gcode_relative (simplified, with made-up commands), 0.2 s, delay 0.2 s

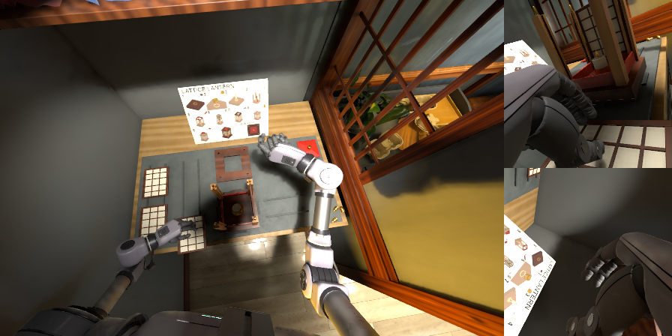R 540 -20 353, 91 36 -22, -34 93 11, 50, tips 15 14 124, 23 79 125, 5 79 125, -11 40 66, -27 38 60. L 196 278 56, 13 -48 -87, -74 53 -41, 28, tips 15 -25 124, 22 -69 125, 5 -69 125, -11 -40 66, -27 -38 60. Base. Camera 215 7 879, 36 5 -93, 13 -99 0

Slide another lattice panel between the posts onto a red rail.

T2 G91 G1 X-30.6 Y-7.8 Z1.2 A-11.4 B-1.2 C8.7 S27.9
